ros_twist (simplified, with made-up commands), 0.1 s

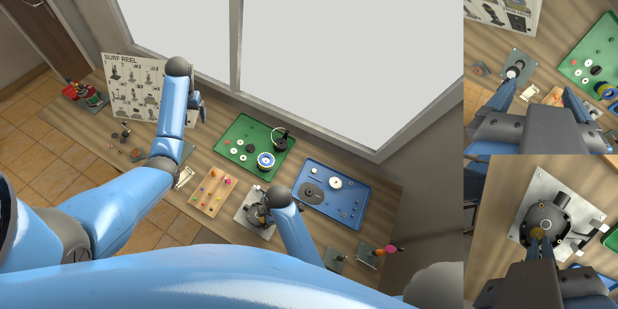R 312 -101 56, 0 -1 -100, 96 27 0, 9. L 616 235 217, 0 0 -100, 0 -100 0, 94. Base. Camera 95 8 896, 48 6 -87, 12 -99 0

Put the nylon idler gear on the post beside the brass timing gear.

right_twist: {linear: {x: 0.001, y: -0.002, z: -0.008}, angular: {x: 0.00, y: 0.00, z: 0.00}}
right_gripper: {position: 0.000}
left_twist: {linear: {x: 0.000, y: 0.000, z: 0.000}, angular: {x: 0.00, y: 0.00, z: 0.00}}
left_gripper: {position: 0.094}
cmd_vel: {linear: {x: 0.000, y: 0.000}, angular: {z: 0.00}}
